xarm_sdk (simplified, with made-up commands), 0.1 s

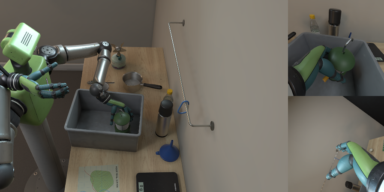R 347 -202 672, 78 60 17, 61 -79 -4, 96, tips 15 -12 123, 21 106 124, 4 106 125, -13 107 122, -28 104 102. L 512 59 133, 32 -59 -74, -87 -48 0, 96, tips 15 12 123, 20 -97 127, 4 -107 125, -13 -107 122, -28 -105 102. Camera 725 -843 1332, -8 68 -73, 98 18 6
right.set_servo_cartesian([347.0, -201.8, 672.2, -13.9, -79.7, -128.7])
right.set_gripper_position(850)
right.move_thumb(14.9, -12.0, 123.1)
right.move_index(21.1, 105.6, 124.2)
right.move_middle(3.9, 106.3, 125.3)
right.move_ring(-12.6, 106.7, 121.6)
right.move_little(-28.1, 104.4, 102.2)
left.set_servo_cartesian([512.5, 59.3, 133.0, 180.0, -42.0, -61.0])
left.set_gripper_position(850)
left.move_thumb(15.2, 12.3, 123.0)
left.move_index(20.5, -96.9, 126.8)
left.move_middle(3.7, -106.7, 124.9)
left.move_ring(-12.6, -106.8, 121.8)
left.move_little(-27.8, -104.5, 102.1)

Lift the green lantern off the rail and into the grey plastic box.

left.set_servo_cartesian([511.9, 60.2, 134.0, 180.0, -42.0, -61.1])
left.move_thumb(15.4, 11.9, 122.8)
left.move_index(20.5, -107.9, 122.8)
left.move_middle(3.8, -106.7, 124.9)
left.move_ring(-12.6, -106.9, 121.7)
left.move_little(-27.8, -105.0, 101.7)
